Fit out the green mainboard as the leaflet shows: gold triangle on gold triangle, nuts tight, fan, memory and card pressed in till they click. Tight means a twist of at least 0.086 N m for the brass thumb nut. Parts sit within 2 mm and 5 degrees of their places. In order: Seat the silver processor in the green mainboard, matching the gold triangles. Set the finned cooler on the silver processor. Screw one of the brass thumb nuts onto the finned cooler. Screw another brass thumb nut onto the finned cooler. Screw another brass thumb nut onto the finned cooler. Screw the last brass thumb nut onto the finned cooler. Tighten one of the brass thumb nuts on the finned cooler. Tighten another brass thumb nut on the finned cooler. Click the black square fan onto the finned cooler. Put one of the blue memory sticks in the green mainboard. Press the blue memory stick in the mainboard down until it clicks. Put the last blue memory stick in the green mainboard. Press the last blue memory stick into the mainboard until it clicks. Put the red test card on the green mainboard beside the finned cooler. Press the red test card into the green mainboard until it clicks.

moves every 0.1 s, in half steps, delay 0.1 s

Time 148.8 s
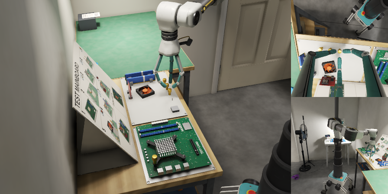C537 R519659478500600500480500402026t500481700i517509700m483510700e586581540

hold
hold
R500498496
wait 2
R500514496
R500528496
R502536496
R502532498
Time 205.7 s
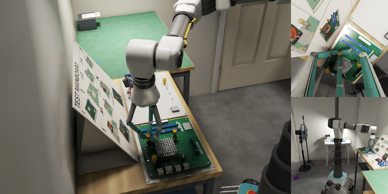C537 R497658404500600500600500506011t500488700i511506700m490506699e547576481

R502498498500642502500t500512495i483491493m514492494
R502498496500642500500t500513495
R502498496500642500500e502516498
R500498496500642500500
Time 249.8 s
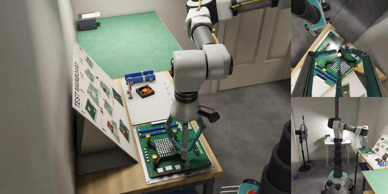C537 R524658388500600500419500441025t500482700i516509700m481504699e547584476

R498498496500358500500m503505500
R500500498502360500500m501501500
R502498498502360500500e494470497
R502498498500360500500
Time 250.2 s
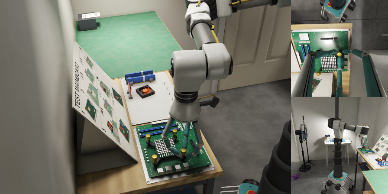C537 R524658387500600500477500403024t500482700i516509700m484509700e547581476

R502498496500358498500m499500500
R502498498500358500500
R502498498500360500500
R502498498500360500500
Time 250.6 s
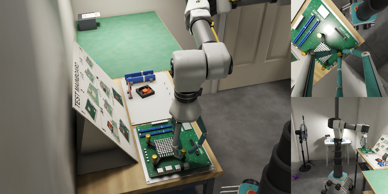C537 R524658387500600500564500423024t500482700i516509700m484509700e546576476

R500498498500360500500e496474496
R500498498500358500500
R500500498500358500500
R502500498500360500500
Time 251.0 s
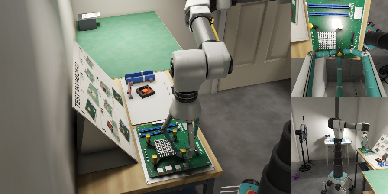C537 R524658387500600500599500483024t500482700i516509700m484509700e546573476

R502498498500360500500
R502498498500360500500
R502498496500358500500
R502498498500360500500e498486496
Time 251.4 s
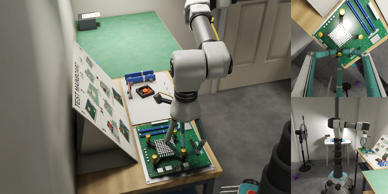C537 R524658387500600500580500560024t500482700i516509700m484509700e545571476

R500498498500380502500t500505500i495497500m505497500
R500498498500418502500
R502500498500456500500t500505500i495497500m505497500
Rt500505500i495497500m505497500
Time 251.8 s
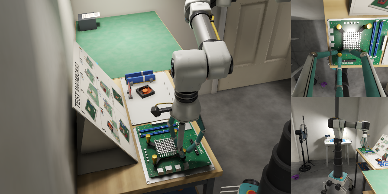C537 R524658387500600500527500596014t500487700i512507700m488507700e545569475

Rt500505500i499500500m501500500
Rt500504498i494497497m506497497
Rt500508496i488493494m512493494
Rt500512495i483490493m517490493
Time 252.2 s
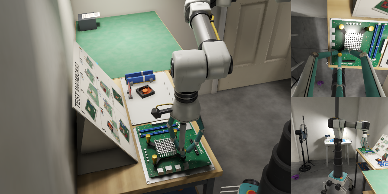C537 R524658387500600500525500597012t500488699i511507700m489506699e545569475

R502498498500508500500m516491494
R502498498500546500500
R502498498500590500500m515491494
R500498498500624500500e500504500
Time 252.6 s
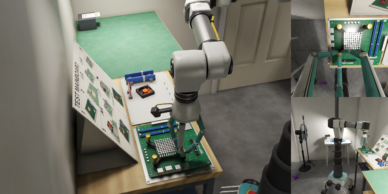C537 R524658387500600500537500593010t500489699i511506699m490506699e545569475

R502498498500638500500
R502498498500642502500
R502498498502642502500
R502498498500642500500
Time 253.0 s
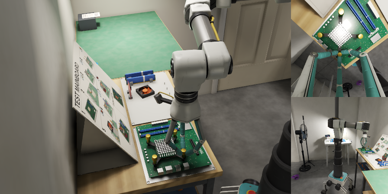C537 R524658387500600500595500530010t500489699i511506699m490506699e545571476

R502498498500642500500
R502498498500642500500
R502498498500642500500
R502498498500642500500e502516500
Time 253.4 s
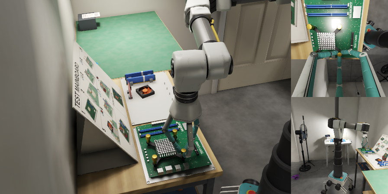C537 R524658387500600500592500460010t500489699i510506699m490506699e546574476

R502498498500644500500
R502498498500644500500
R502498496500644500500
R502498496500642500500
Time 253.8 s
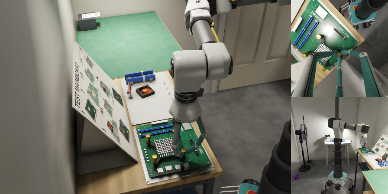C537 R524658387500600500533500406010t500489699i510506699m490505699e546577476

R502498496500642500500e504520502
R500498498500642500500
R502498498500642500500
R500498498500644500500
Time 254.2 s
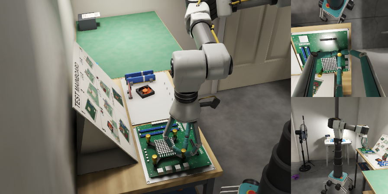C537 R524658387500600500445500417010t500489699i510506699m489505699e547582476

R500498496500644500500
R500498496500644500500
R500498498500642500500e506526499
R502498498500642500500
